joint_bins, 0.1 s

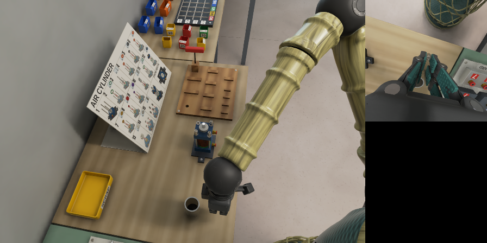R joints 140 24 64 126 -51 -66 63, 484 32 96, -1 0 -100, -33 94 0, 11. Torso joints 454. Base. Camera 403 276 921, 33 -46 -83, -86 -51 -7

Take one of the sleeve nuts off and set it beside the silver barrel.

125 126 124 131 122 134 131 0 128 128 128 128
